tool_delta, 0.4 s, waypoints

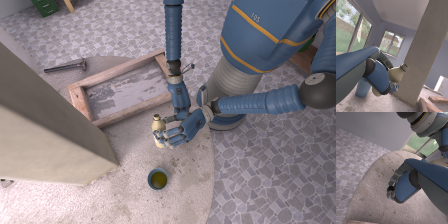R 78 1034 500, -1 100 -1, 24 -1 -97, 24, tips 26 48 198, 37 99 200, 7 96 200, -22 92 194. L -46 816 287, -92 39 1, 20 43 88, 57, tips 28 -31 198, 37 -114 200, 7 -115 199, -22 -111 193. Camera 1100, -1 91 42, 100 1 0

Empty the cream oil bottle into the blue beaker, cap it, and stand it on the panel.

R486479399480489494485t502514497i500490497m500496498r500500500 L501504499500500500485t501469493i500518496m500509497r500502500
